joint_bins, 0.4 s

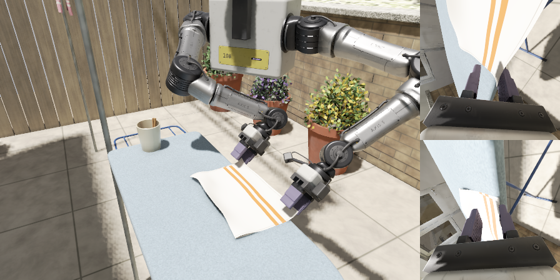R joints 76 -21 -120 92 53 -109 64, 349 128 914, 63 -39 -67, -57 36 -74, 34. L joints 73 73 -112 110 27 -13 140, 491 352 913, 63 -39 -67, -56 36 -74, 34. Torso joints 409. Base. Camera 1119 500 1444, -74 -47 -48, -53 85 -2

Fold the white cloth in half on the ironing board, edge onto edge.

129 130 128 128 127 129 127 91 128 125 129 126 129 127 128 92 128 128 128 128
